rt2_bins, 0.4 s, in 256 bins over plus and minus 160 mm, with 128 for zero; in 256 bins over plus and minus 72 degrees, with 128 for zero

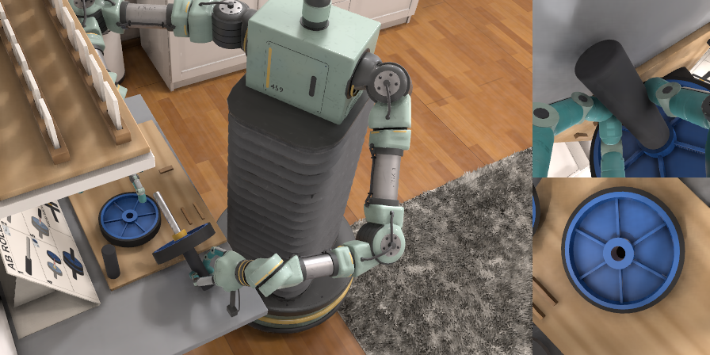R 469 -305 865, 31 27 -91, -27 -89 -36, 142, tips 0 -100 134, 86 50 135, -87 50 135. L 519 -29 787, -4 -77 -63, 96 -21 19, 21, tips 0 28 147, 6 -12 141, -4 -13 140. Base. Camera 1140 375 2026, -59 -26 -76, -48 87 8

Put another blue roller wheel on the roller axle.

0 127 134 125 126 133 123 0 128 128 128 128 128 128 128 128 128 128 128 128 128 128 128 245 128 128 128 128 128 128 128 128 128 128 128 128
